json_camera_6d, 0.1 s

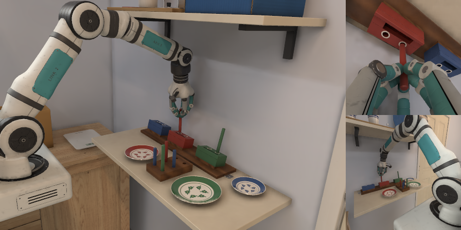R 33 -9 1260, 1 85 52, -30 -50 82, 7, tips 0 -12 147, 12 -4 147, 7 9 147, -6 9 147, -10 -3 147. Base. Camera 534, 4 -95 -32
{"arm": {"position": [0.033, -0.009, 1.260], "rotation": [-0.954, 0.168, -0.249, -0.300, -0.496, 0.815], "gripper": 0.007, "thumb": [0.000, -0.012, 0.147], "index": [0.012, -0.004, 0.147], "middle": [0.007, 0.009, 0.147], "ring": [-0.006, 0.009, 0.147], "little": [-0.010, -0.003, 0.147]}, "base": [0.000, 0.000, 0.000]}

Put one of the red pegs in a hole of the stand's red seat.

{"arm": {"position": [0.033, -0.002, 1.262], "rotation": [-0.954, 0.169, -0.247, -0.299, -0.495, 0.816], "gripper": 0.000, "thumb": [0.001, -0.001, 0.140], "index": [-0.004, -0.004, 0.138], "middle": [0.002, -0.001, 0.141], "ring": [0.001, -0.001, 0.141], "little": [0.002, -0.003, 0.141]}, "base": [0.000, 0.000, 0.000]}
